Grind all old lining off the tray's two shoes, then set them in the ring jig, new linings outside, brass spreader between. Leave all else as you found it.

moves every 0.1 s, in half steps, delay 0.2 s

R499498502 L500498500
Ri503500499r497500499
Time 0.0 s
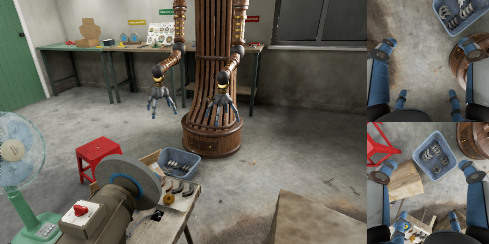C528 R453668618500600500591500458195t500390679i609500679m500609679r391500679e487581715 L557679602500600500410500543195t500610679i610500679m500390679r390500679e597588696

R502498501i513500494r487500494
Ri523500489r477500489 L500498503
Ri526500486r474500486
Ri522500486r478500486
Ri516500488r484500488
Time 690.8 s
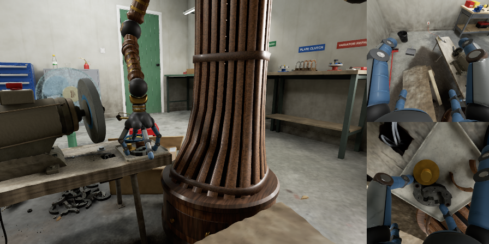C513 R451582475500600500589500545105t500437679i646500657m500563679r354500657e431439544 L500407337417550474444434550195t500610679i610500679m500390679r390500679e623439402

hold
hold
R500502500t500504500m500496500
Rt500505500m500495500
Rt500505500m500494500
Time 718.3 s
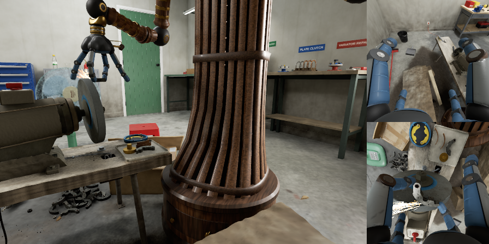C513 R407501483494600501498500400087t500445679i624500674m500552678r384500677e468442567 L500407337417550474444434550195t500610679i610500679m500390679r390500679e623439402

hold
Rm498461485
hold
hold
hold
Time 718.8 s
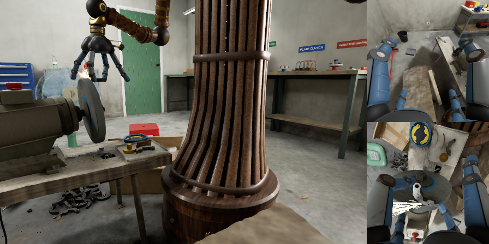C513 R407501483494600501498500400087t500445679i624500674m500552678r384500677e468442567 L500407337417550474444434550195t500610679i610500679m500390679r390500679e623439402

hold
R498500496500494500500
R496500496502488498500
R494502498502484498500
R494502498502484498500
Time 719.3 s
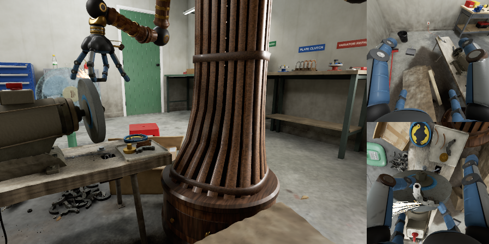C513 R407501483495600501501501400087t500446678i624500674m500553678r384500677e467442567 L500407337417550474444434550195t500610679i610500679m500390679r390500679e623439402

R496500498502484498500
R496500498502484496500
R494502500502484496500t500526490m501464485
R496502500502484498500
R496500500500484498500
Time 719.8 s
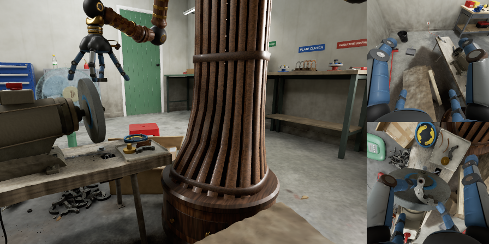C513 R406501484498600502516502401077t500451677i624500674m497549677r384500677e462441568 L500407337417550474444434550195t500610679i610500679m500390679r390500679e623439402

R496500502500486496500
R498502500502492498500
hold
hold
R500500498500500500500
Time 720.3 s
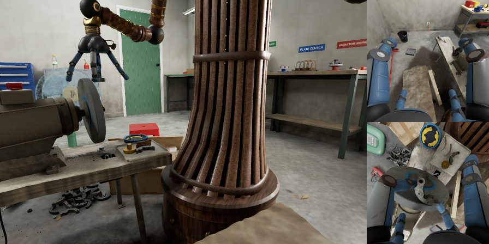C513 R405502484500600503527503404077t500452677i624500674m498549678r384500677e460440568 L500407337417550474444434550195t500610679i610500679m500390679r390500679e623439402

hold
Rm502463484
hold
hold
hold
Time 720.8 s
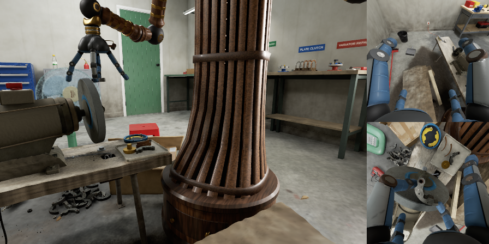C513 R405501484500600503527503404077t500452677i624500674m499549678r384500677e460440569 L500407337417550474444434550195t500610679i610500679m500390679r390500679e623439402

hold
hold
hold
hold
hold
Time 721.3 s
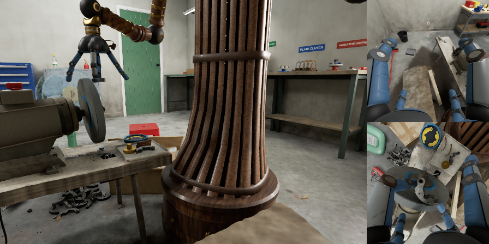C513 R405502484500600503527503404077t500452677i624500674m500549678r384500677e460440569 L500407337417550474444434550195t500610679i610500679m500390679r390500679e623439402

hold
hold
hold
hold
hold
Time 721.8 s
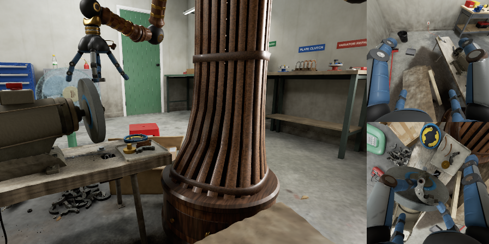C513 R405502484500600503527503404077t500452677i624500674m500549678r384500677e460440569 L500407337417550474444434550195t500610679i610500679m500390679r390500679e623439402

hold
hold
R508500504
R516498508
R512498506
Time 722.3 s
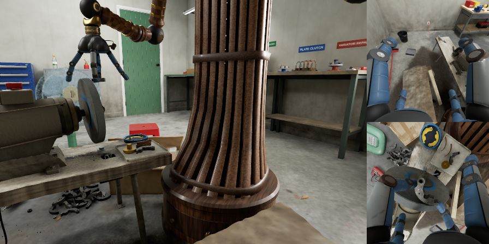C513 R405501485500600503527503404077t500452677i624500674m500549678r384500677e460439569 L500407337417550474444434550195t500610679i610500679m500390679r390500679e623439402

R506500500
hold
hold
hold
hold
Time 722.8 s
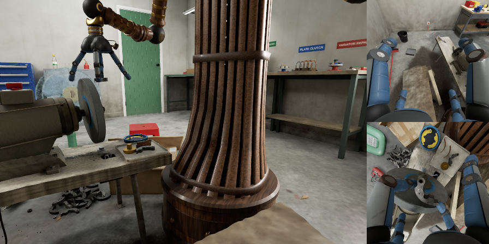C513 R407501486500600503527503404077t500452677i624500674m500549678r384500677e461439571 L500407337417550474444434550195t500610679i610500679m500390679r390500679e623439402

hold
hold
hold
hold
hold
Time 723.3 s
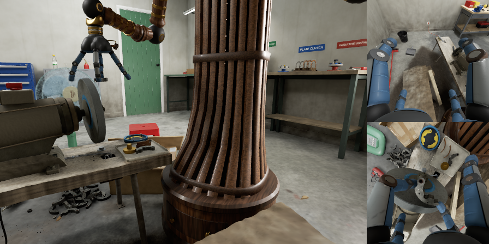C513 R407501486500600503527503404077t500452677i624500674m500549678r384500677e461439571 L500407337417550474444434550195t500610679i610500679m500390679r390500679e623439402

Rt500525491m499462484
hold
hold
hold
Rt500525490m502463484
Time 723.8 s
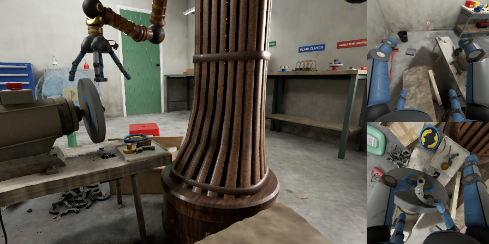C513 R407501486500600503527503404077t500452677i624500674m498549678r384500677e461439571 L500407337417550474444434550195t500610679i610500679m500390679r390500679e623439402

hold
hold
hold
hold
hold
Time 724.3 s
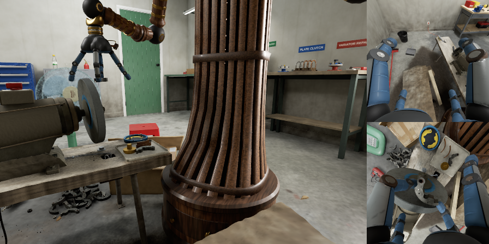C513 R407501486500600503527503404077t500451677i624500674m500549678r384500677e461439571 L500407337417550474444434550195t500610679i610500679m500390679r390500679e623439402

hold
hold
hold
hold
hold
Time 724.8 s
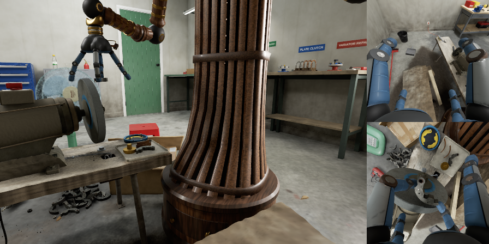C513 R407501486500600503527503404077t500451677i624500674m500549678r384500677e461439571 L500407337417550474444434550195t500610679i610500679m500390679r390500679e623439402

hold
hold
hold
hold
hold
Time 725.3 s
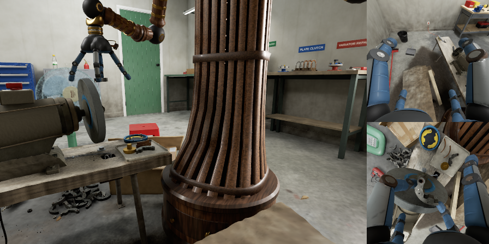C513 R407501486500600503527503404077t500451677i624500674m500549678r384500677e461439571 L500407337417550474444434550195t500610679i610500679m500390679r390500679e623439402

hold
hold
hold
hold
hold
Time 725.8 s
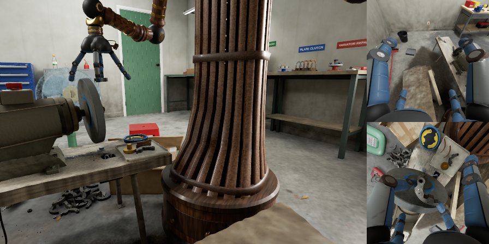C513 R407501486500600503527503404077t500451677i624500674m500549678r384500677e461439571 L500407337417550474444434550195t500610679i610500679m500390679r390500679e623439402

hold
hold
hold
hold
hold
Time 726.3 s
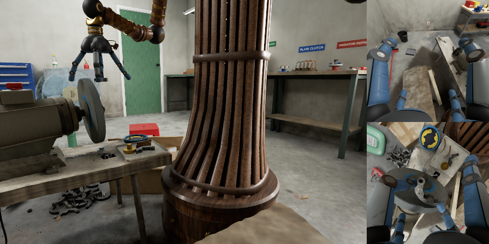C513 R407501486500600503527503404077t500451677i624500674m500549678r384500677e461439571 L500407337417550474444434550195t500610679i610500679m500390679r390500679e623439402

hold
hold
hold
hold
hold
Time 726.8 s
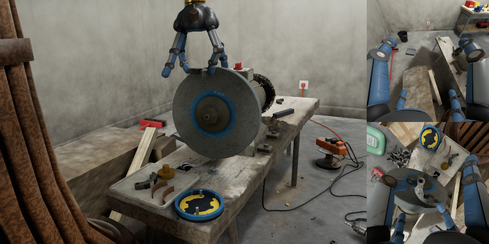C517 R514527462501600498436503577077t500451677i624500674m500549678r384500677e500465363 L367433559564550558572434477195t500610679i610500679m500390679r390500679e283465449

hold
hold
hold
hold
hold
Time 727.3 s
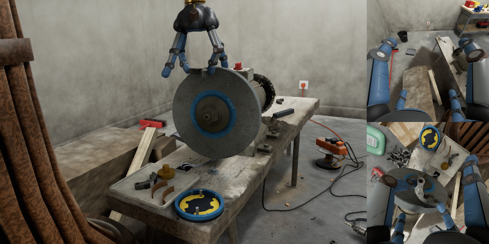C517 R514527462501600498436503577077t500451677i624500674m500549678r384500677e500465363 L367433559564550558572434477195t500610679i610500679m500390679r390500679e283465449

hold
hold
hold
hold
hold
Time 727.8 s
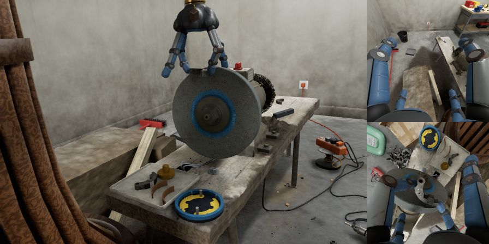C517 R514527462501600498436503577077t500451677i624500674m500549678r384500677e500465363 L367433559564550558572434477195t500610679i610500679m500390679r390500679e283465449

hold
hold
hold
hold
hold
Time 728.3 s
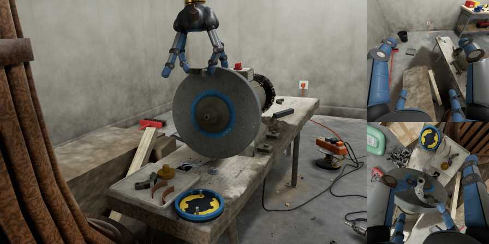C517 R514527462501600498436503577077t500451677i624500674m500549678r384500677e500465363 L367433559564550558572434477195t500610679i610500679m500390679r390500679e283465449

hold
hold
hold
hold
hold
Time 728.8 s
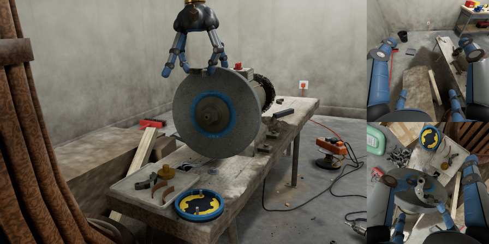C517 R514527462501600498436503577077t500451677i624500674m500549678r384500677e500465363 L367433559564550558572434477195t500610679i610500679m500390679r390500679e283465449

hold
hold
hold
hold
hold
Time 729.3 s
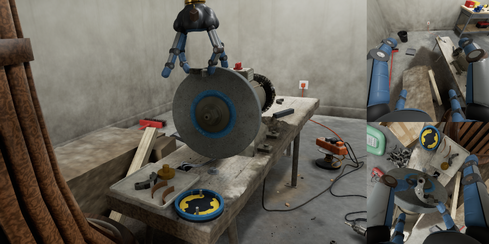C517 R514527462501600498436503577077t500451677i624500674m500549678r384500677e500465363 L367433559564550558572434477195t500610679i610500679m500390679r390500679e283465449

hold
hold
hold
hold
hold
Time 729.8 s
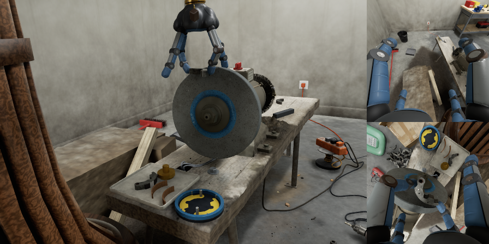C517 R514527462501600498436503577077t500451677i624500674m500549678r384500677e500465363 L367433559564550558572434477195t500610679i610500679m500390679r390500679e283465449

hold
hold
hold
hold
hold
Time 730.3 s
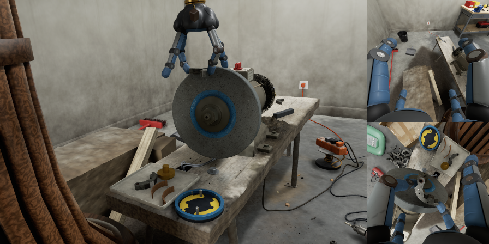C517 R514527462501600498436503577077t500451677i624500674m500549678r384500677e500465363 L367433559564550558572434477195t500610679i610500679m500390679r390500679e283465449

hold
hold
hold
hold
hold
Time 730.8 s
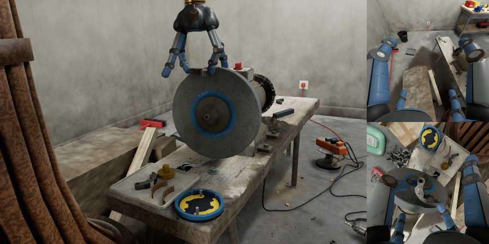C517 R514527462501600498436503577077t500451677i624500674m500549678r384500677e500465363 L367433559564550558572434477195t500610679i610500679m500390679r390500679e283465449

hold
hold
hold
hold
hold
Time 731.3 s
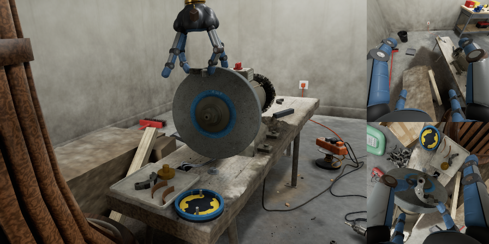C517 R514527462501600498436503577077t500451677i624500674m500549678r384500677e500465363 L367433559564550558572434477195t500610679i610500679m500390679r390500679e283465449

hold
hold
hold
hold
R500504509500486500500e521488492
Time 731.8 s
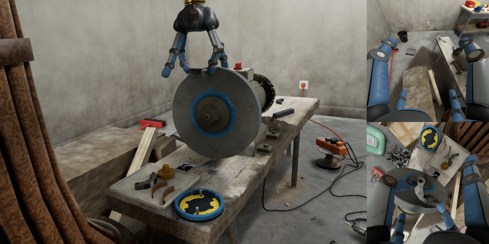C517 R514527462501600498436503577077t500451677i624500674m500549678r384500677e500465363 L367433559564550558572434477195t500610679i610500679m500390679r390500679e283465449

R504510515503472499500
R505510518503472499500
R502508514501480498500
R500504509501490498500
hold
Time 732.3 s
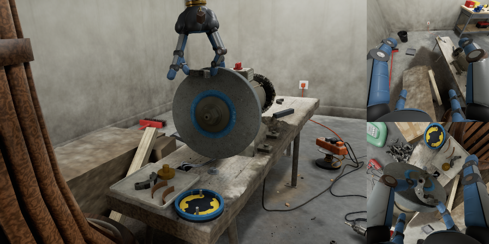C517 R515529465502600499424502565077t500451677i624500674m500549678r384500677e505462364 L367433559564550558572434477195t500610679i610500679m500390679r390500679e283465449

R499500502500500500500
hold
Rm499462483
hold
hold
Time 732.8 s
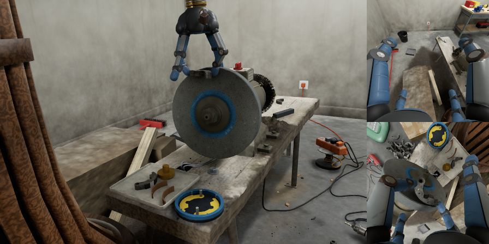C517 R515529466502600499422502562077t500451677i624500674m500549678r384500677e506462364 L367433559564550558572434477195t500610679i610500679m500390679r390500679e283465449

hold
Rm502463483
hold
hold
R499500506
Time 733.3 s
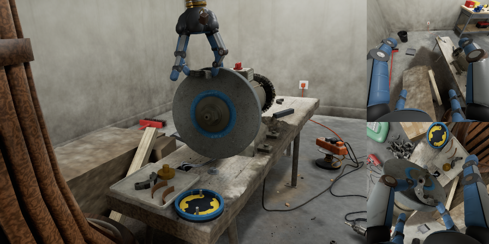C517 R515529466502600499422502563077t500451677i624500674m499549678r384500677e506462364 L367433559564550558572434477195t500610679i610500679m500390679r390500679e283465449

R502500510
R503502508
R502502505
hold
hold
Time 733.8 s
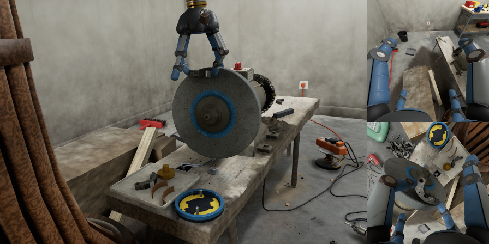C517 R516529467502600499422502563076t500452677i624500674m500548677r384500677e506463365 L367433559564550558572434477195t500610679i610500679m500390679r390500679e283465449

hold
hold
Rm499463484
hold
hold
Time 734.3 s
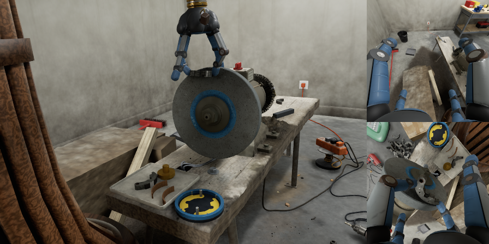C517 R516529467502600499422502563076t500452677i624500674m500548677r384500677e506463365 L367433559564550558572434477195t500610679i610500679m500390679r390500679e283465449

hold
R498500504
R500500504
hold
hold
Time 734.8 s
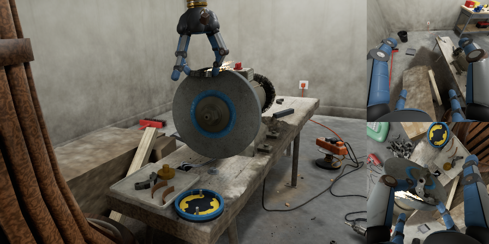C517 R516529467502600499422502563076t500451677i624500674m500548677r384500677e506463366 L367433559564550558572434477195t500610679i610500679m500390679r390500679e283465449

hold
hold
hold
hold
hold
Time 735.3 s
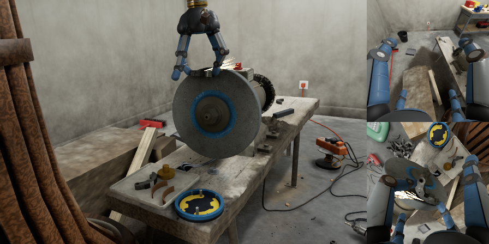C517 R516529467502600499422502563076t500451677i624500674m500548677r384500677e506463366 L367433559564550558572434477195t500610679i610500679m500390679r390500679e283465449

hold
hold
Rm498464484
hold
hold
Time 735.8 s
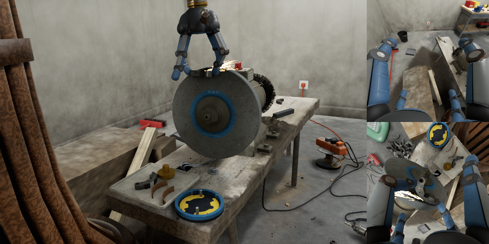C517 R516529467502600499422502563076t500451677i624500674m500548677r384500677e506463366 L367433559564550558572434477195t500610679i610500679m500390679r390500679e283465449

hold
R493500497
R490500489
R492500490
hold
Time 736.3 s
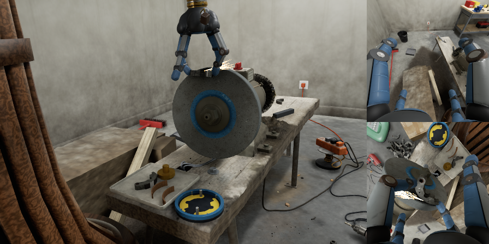C517 R515529466502600499422502563076t500452677i624500674m499548677r384500677e506462364 L367433559564550558572434477195t500610679i610500679m500390679r390500679e283465449

hold
hold
hold
hold
hold
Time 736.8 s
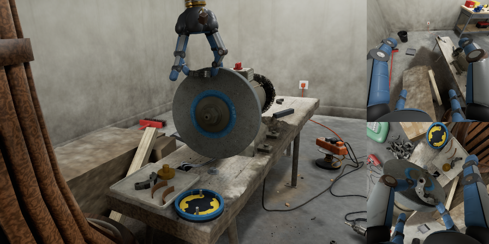C517 R515529465502600499422502563076t500452677i624500674m498548677r384500677e506462364 L367433559564550558572434477195t500610679i610500679m500390679r390500679e283465449

hold
hold
Rm502464484
hold
hold
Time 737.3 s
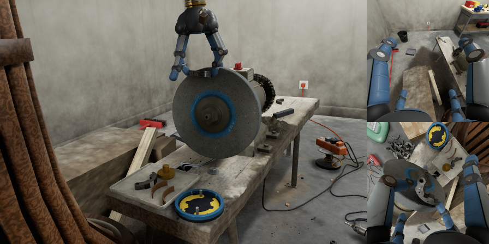C517 R515529465502600499422502563076t500452677i624500674m498548677r384500677e506462364 L367433559564550558572434477195t500610679i610500679m500390679r390500679e283465449

hold
hold
hold
hold
hold
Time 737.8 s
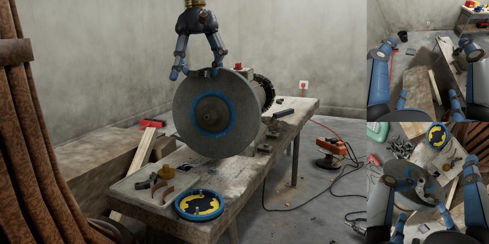C517 R515529465502600499422502563076t500452677i624500674m500548677r384500677e506462363 L367433559564550558572434477195t500610679i610500679m500390679r390500679e283465449

hold
hold
hold
hold
hold
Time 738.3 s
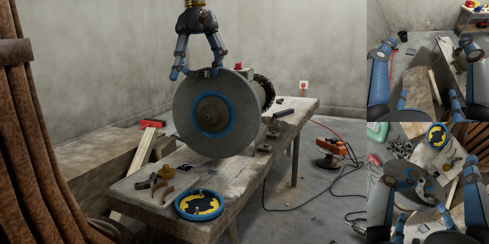C517 R515529465502600499422502563076t500452677i624500674m500548677r384500677e506462364 L367433559564550558572434477195t500610679i610500679m500390679r390500679e283465449

hold
hold
hold
hold
Rm499464484
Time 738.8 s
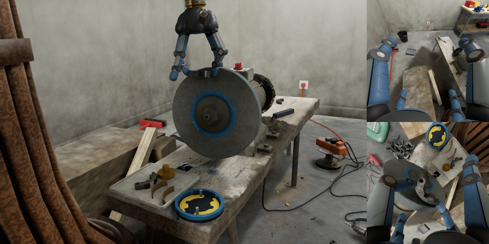C517 R515529465502600499422502563076t500452677i624500674m500548677r384500677e506462364 L367433559564550558572434477195t500610679i610500679m500390679r390500679e283465449

hold
hold
hold
hold
hold
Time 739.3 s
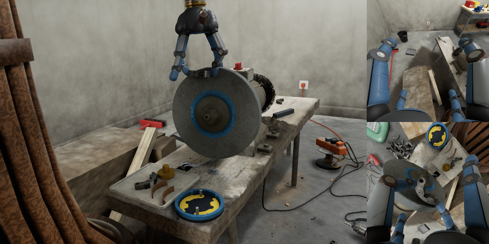C517 R515529465502600499422502563076t500452677i624500674m499548677r384500677e506462364 L367433559564550558572434477195t500610679i610500679m500390679r390500679e283465449

hold
hold
hold
hold
hold
